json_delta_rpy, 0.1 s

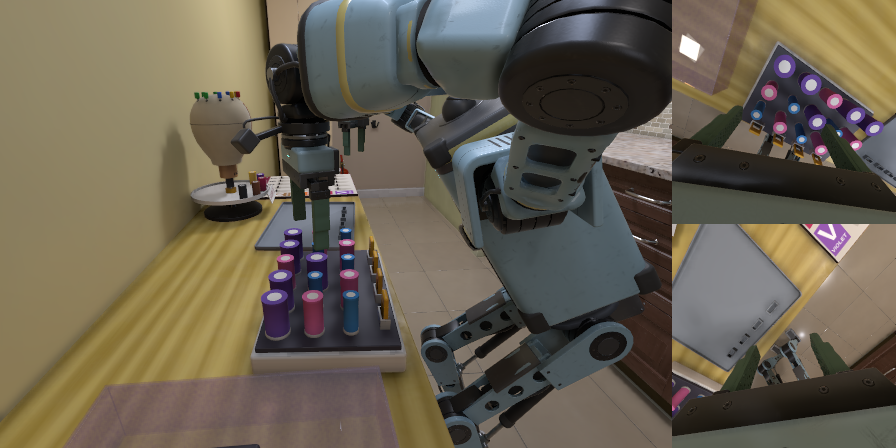R 403 -329 218, 0 0 -100, -47 -88 0, 70. L 405 329 220, 0 1 -100, 47 -88 0, 110. Base. Camera 290 791 414, 15 -91 -38, -99 -15 -2

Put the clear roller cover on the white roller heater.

{"base": {"forward": -0.7, "left": 0.7, "turn_left": 0.1}}
